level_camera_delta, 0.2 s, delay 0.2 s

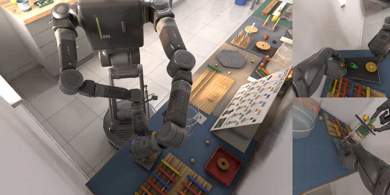R -24 883 428, 5 98 -19, 23 -20 -95, 0, tips 32 78 95, 29 110 121, 6 40 64, -10 37 59, -22 37 54. L -28 725 274, 0 100 0, 100 0 -5, 22, tips 16 -27 124, 24 -64 125, 5 -64 125, -10 -40 58, -22 -40 53. Base. Camera 893, -1 79 61, 100 2 0

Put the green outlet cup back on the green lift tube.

R498505502503500501500t500500500i499491503m500500501r500500500l500500501 L503458502500497500519t499508500i500489500m501489500r500500504l501502504 B500500500
